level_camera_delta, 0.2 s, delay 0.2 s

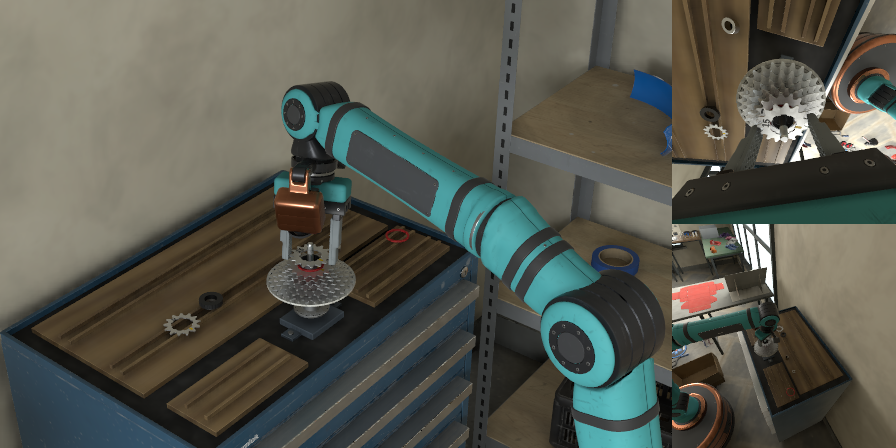R -48 942 1452, -6 97 -24, 97 0 -23, 63. Camera 1073, 0 52 85, 100 1 0

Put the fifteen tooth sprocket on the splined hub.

R500508500500500500490
